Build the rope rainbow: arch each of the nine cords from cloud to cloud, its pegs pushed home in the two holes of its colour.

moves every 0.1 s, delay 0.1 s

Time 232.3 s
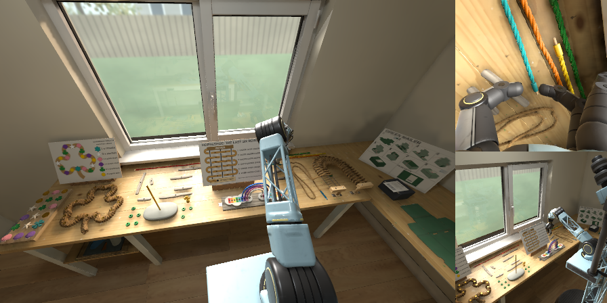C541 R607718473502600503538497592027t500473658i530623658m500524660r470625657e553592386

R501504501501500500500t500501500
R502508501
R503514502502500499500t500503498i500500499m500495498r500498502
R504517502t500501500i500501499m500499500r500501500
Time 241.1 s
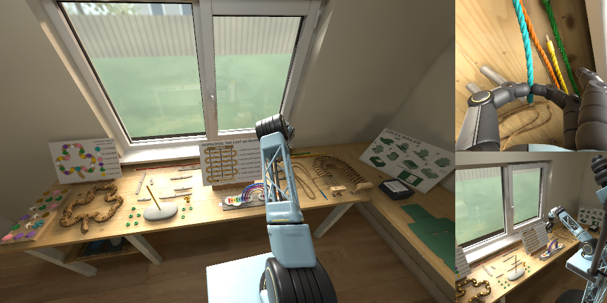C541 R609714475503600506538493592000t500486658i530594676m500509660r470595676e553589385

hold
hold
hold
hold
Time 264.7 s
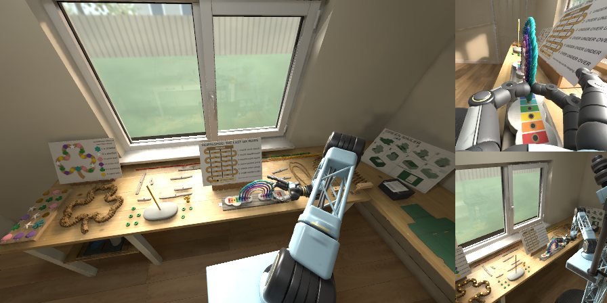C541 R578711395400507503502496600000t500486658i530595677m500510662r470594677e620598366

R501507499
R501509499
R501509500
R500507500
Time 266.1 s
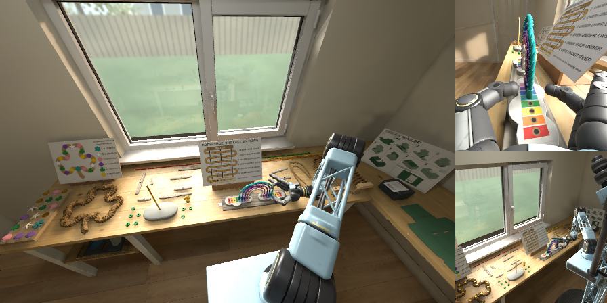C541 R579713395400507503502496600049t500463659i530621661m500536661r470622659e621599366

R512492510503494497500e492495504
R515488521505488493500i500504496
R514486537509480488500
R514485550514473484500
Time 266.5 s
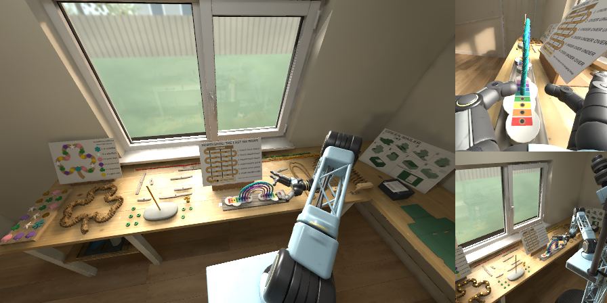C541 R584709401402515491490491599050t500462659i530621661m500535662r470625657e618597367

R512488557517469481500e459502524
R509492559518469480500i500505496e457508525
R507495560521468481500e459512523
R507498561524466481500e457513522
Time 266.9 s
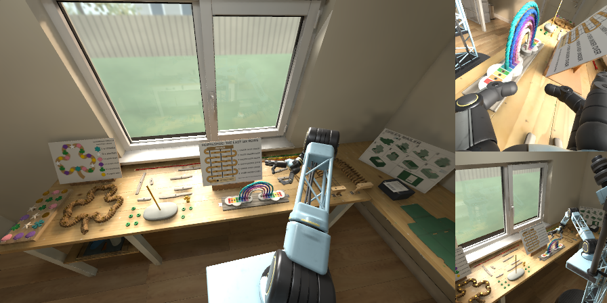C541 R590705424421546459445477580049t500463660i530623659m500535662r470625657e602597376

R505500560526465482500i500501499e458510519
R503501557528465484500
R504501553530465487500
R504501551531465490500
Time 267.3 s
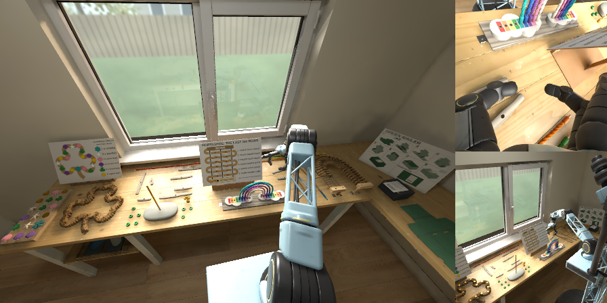C541 R593706449459578452409472531049t500463659i530625656m500535662r470625657e586603384

R504501549532465494500
R505501547533465498500
R506503543533465501500
R506505540531466503500
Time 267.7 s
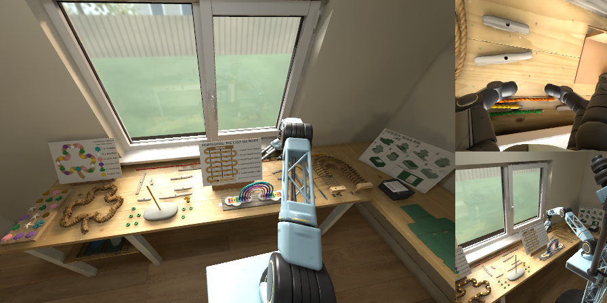C541 R596708470482596478408476470049t500463659i530625656m500535662r470625657e579596384

R506508534528469504500
R506512527525472505500e524493489
R504511519520479504500
R502510511513487502500
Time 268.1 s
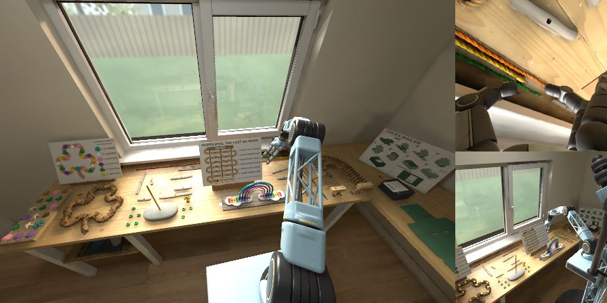C541 R598711483479598506433490427049t500463659i530625656m500535662r470625657e586591380

R500506505508493501500e515499495
Re510498496
hold
hold
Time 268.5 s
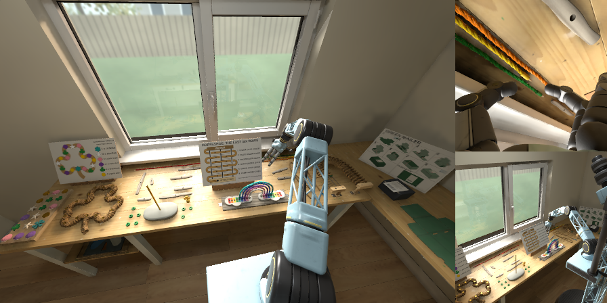C541 R598713486477596513440496420049t500463659i530625656m500535662r470625657e592591378

hold
hold
Rt500504505m500494503
Rt500512504
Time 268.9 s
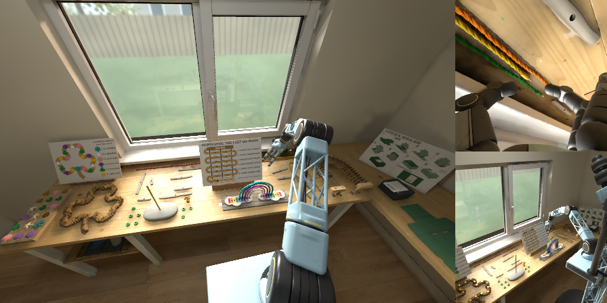C541 R598713486477596513439496421049t500463660i530625656m500535662r470625657e592591378

Rt500509507m500494503
Rt500511505m500494503
Rt500513503m500494503
Rt500515500m500494502
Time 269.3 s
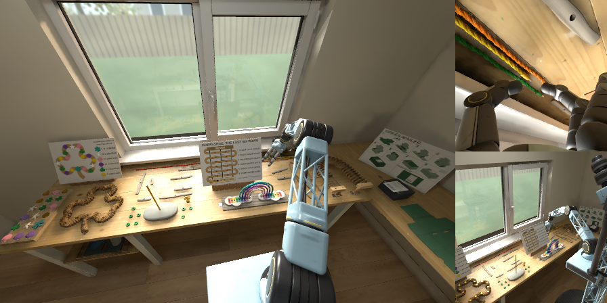C541 R598714486477596513439496421032t500473667i530625656m500528666r470625657e592591378

Rt500517498m500494502
Rt500517497m500494502
Rt500513497m500494502
Rt500508499m500493502
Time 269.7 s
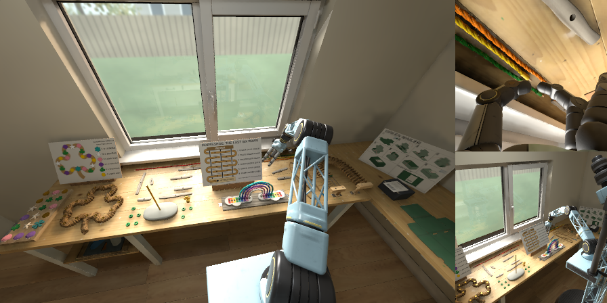C541 R598714486477596513439496421007t500491666i530625656m500521669r470625657e592591378

Rt500503502m500493502
Rt500500503m500493501
R499500500t500499504m500493501
R496503500499501500500t500498503m500493501
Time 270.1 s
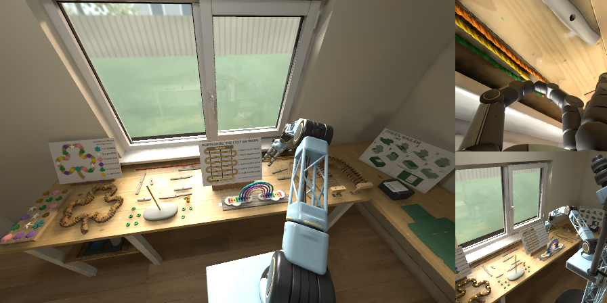C541 R598714486477596513439496421000t500495668i530625656m500515672r470625657e592591378

R492506500498502501500t500498503m500493501
R485510500497503502500t500497504m500493501
R481513500497504503500t500495505m500493501
R480515500497504503500t500495504
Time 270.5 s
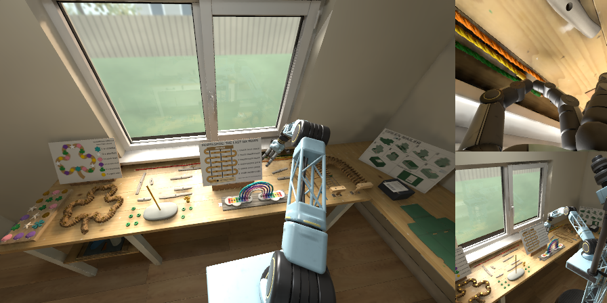C541 R593717486475596511437492423000t500491672i530625656m500512675r470625657e591593379

R483515500497504503500
R489514500498503502500t500499501
R495513499
R499509500
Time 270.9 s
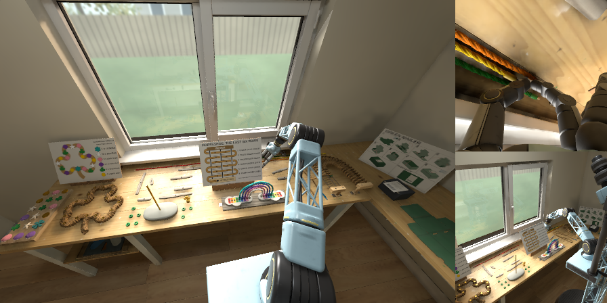C541 R587722486472596509433488426000t500487676i530625656m500508675r470625657e589598382

R500510500
R500510500
hold
hold
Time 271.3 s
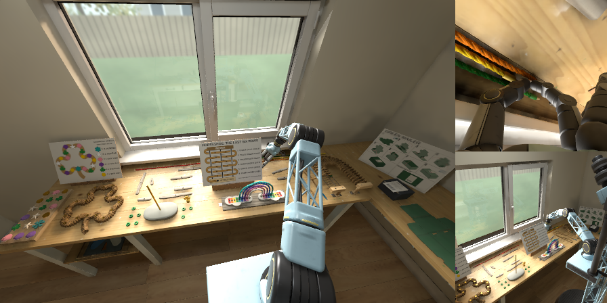C541 R587723486472596509433487426000t500487676i530625656m500508674r470625657e589598382

R501509500
R503508499
R506506496
R511505493
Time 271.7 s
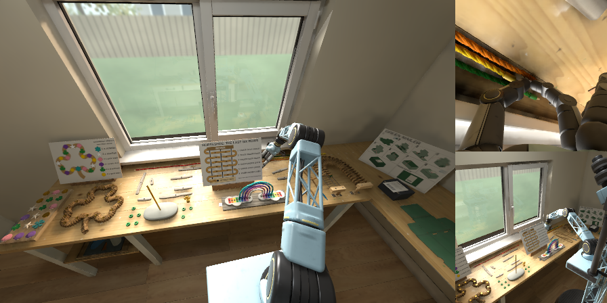C541 R588723485472596509433487426000t500487676i530625656m500508674r470625657e590598381

R517505490
R521504489
R524505488
R527505487
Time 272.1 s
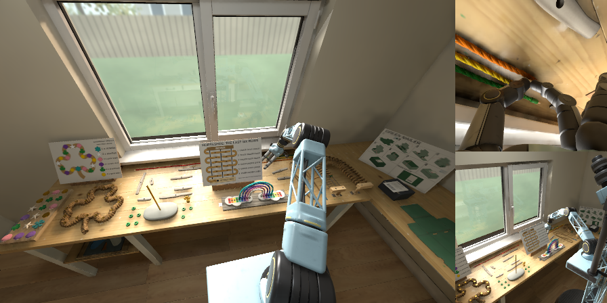C541 R594722482472596509433487426000t500487676i530625656m500508675r470625657e593596380

R527505488
R524505490
R519504492
R515503493
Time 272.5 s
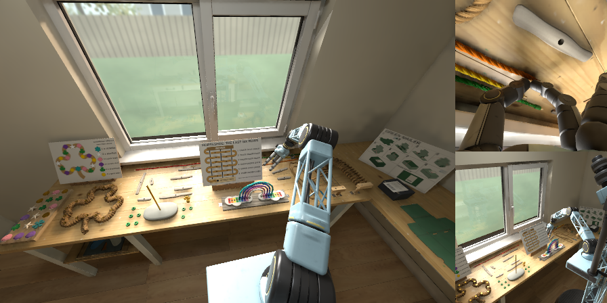C541 R604722478472596509433487426000t500487676i530625656m500508675r470625657e599595377

R510499495
R505494497
R501489499
R500485500
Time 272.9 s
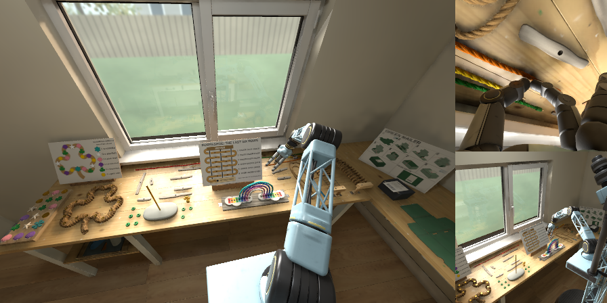C541 R607720476472596509433487426000t500486676i530625656m500508676r470625657e600593375

R500487500
R500492500
R500496500
hold
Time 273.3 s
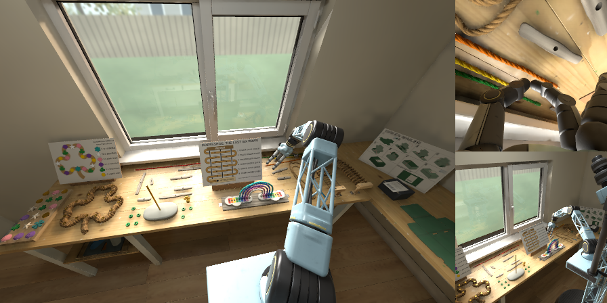C541 R607716476472596509433488426000t500486676i530625656m500507676r470625657e600591375

hold
hold
R496500503501501501500
R492499507
R486499512503502502500
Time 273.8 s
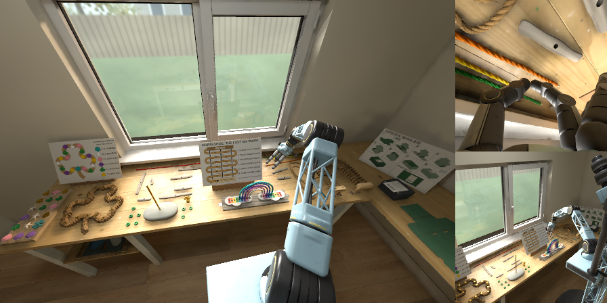C541 R606716477472595510433488427000t500486676i530625656m500507676r470625657e600590375

R480499516504503503500e494501502
R475499520505504504500e493503504
R471498524506505505500e494503503
R472500523506504505500e495505504
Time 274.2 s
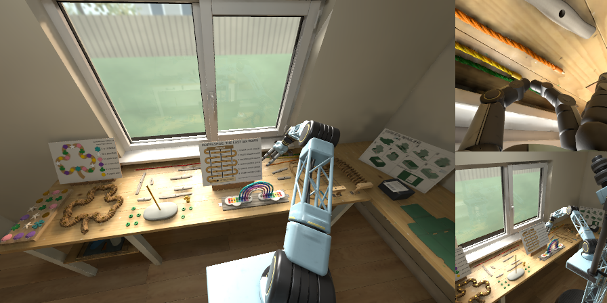C541 R597715485468593517430489429000t500486676i530625656m500507676r470625657e598592376

R474502521506503504500
R479504518504503503500
R484505514503502502500
R491505509
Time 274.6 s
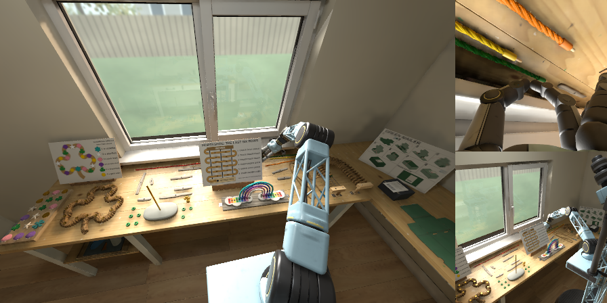C541 R586717494464590524427489432000t500486676i530625656m500507676r470625657e595595378

R495505505
R498503503
R499501501
hold
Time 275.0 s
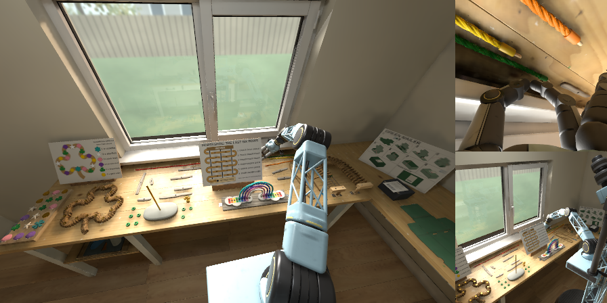C541 R584718496464590525427490432000t500486676i530625656m500507676r470625657e594598380

hold
R499505500
R499511500
R499513500
R500510500
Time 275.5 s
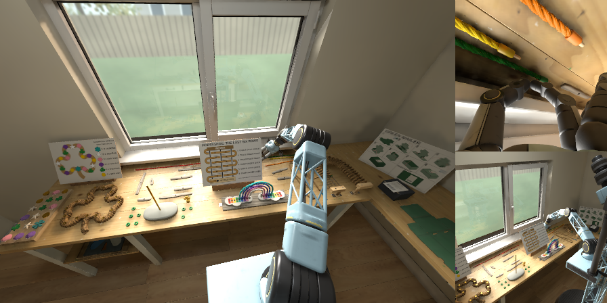C541 R584721496464590525427490432000t500486676i530625656m500507676r470625657e594600380

R500505500
hold
hold
hold
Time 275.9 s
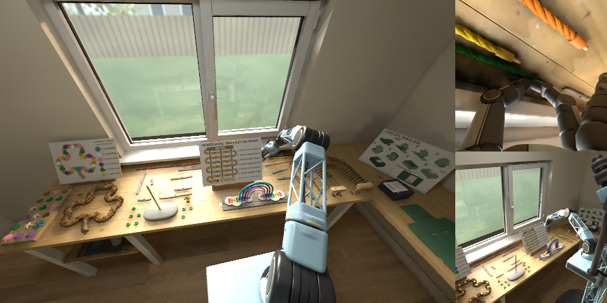C541 R584723496463590525427490432000t500486676i530625656m500507675r470625657e595601381

R502503498
R503503495
R507504491
R510504488
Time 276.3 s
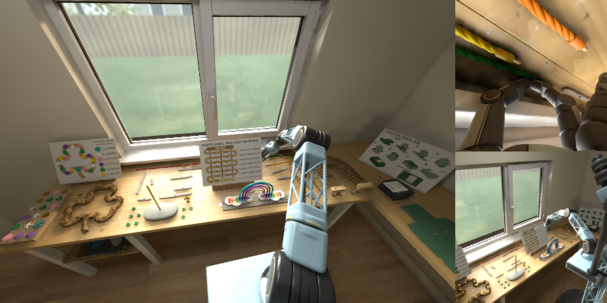C541 R584723495463590525427490432000t500486676i530625656m500507675r470625657e595600380

R513504484
R515504481e521492487
R514503481e526495486
R512502485e522496487
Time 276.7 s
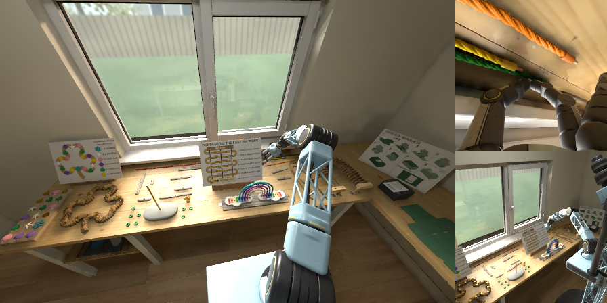C541 R589722490464589526427490432000t500486676i530625656m500507675r470625657e601596377

R507498491
R503493495
R501487498
R500483499
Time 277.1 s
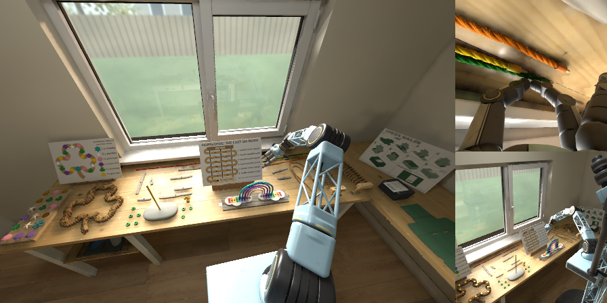C541 R592721485464590525427490432000t500486676i530625656m500507676r470625657e606594373

R501484500
R500489500
R500495500
R500498500
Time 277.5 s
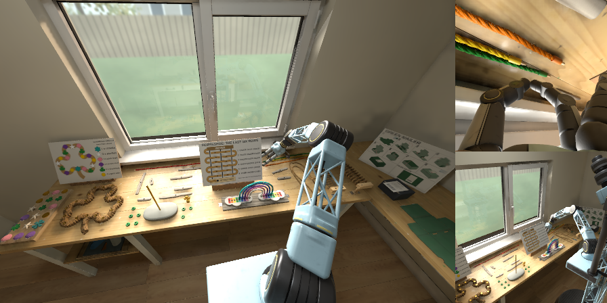C541 R592715485464590525427490432000t500486676i530625656m500507676r470625657e606590371

hold
hold
R498501500497493495500t500485500m500520502
R495502500494484488500t500470492m500534495
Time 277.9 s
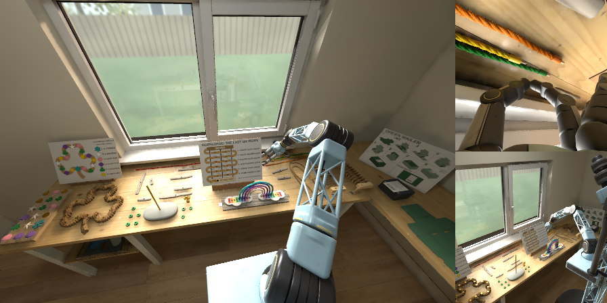C541 R592715485464590525427490432000t500486676i530625656m500507676r470625657e606590371

R489505500490476482500t500475487m500528489
R487508498488471477500t500487482m500513484
R488508499488472478500t500499486m500500488
R490505500490478482500t500504492m500494494
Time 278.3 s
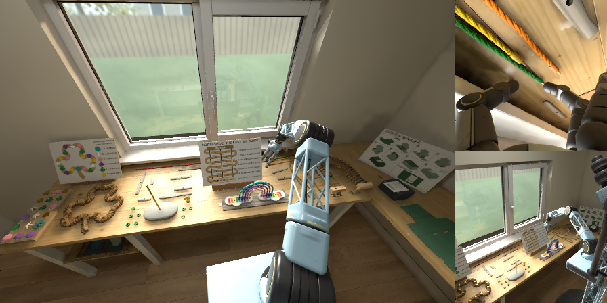C541 R590717484481598505451495413048t500463666i530625656m500534666r470625657e591594380

R495503499494487489500m500491498
Rt500502500m500495500
Rt500503502m500495500
Rt500505502
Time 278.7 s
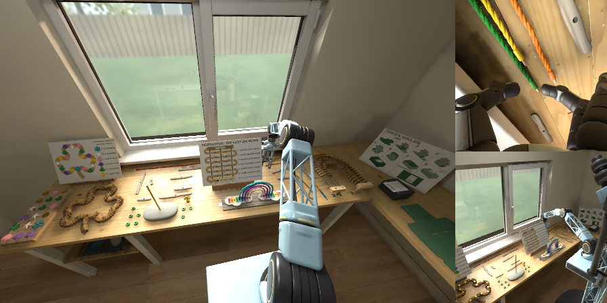C541 R588718484498600494469493405035t500468656i530625656m500527660r470625657e580599384

Rt500501500i500498501m500493498r500499501
Rt500501500i500499500m500499500r500499500
Rt500503500
Rt500503499i500499501m500497499r500499501
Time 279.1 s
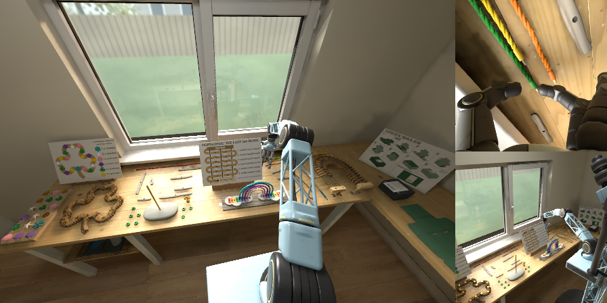C541 R588718484498600494469493405028t500470658i530623658m500522659r470624657e580599384

Rt500501500i500501500m500501500r500503497
Rt500502500r500503497
Rr500504496
Rt500501500r500505496
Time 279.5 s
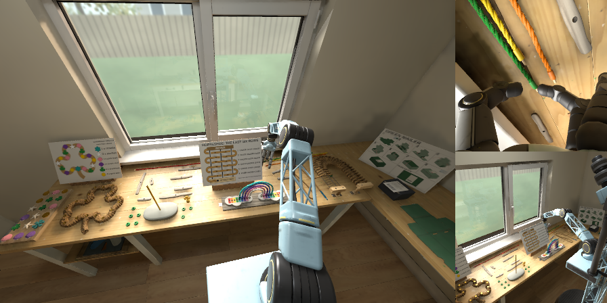C541 R588718484498600494469493405027t500473658i530625657m500523659r470621660e580599384

Rr500505496
R500501500r500504496
R500505500r500501499
R500510500r500501499
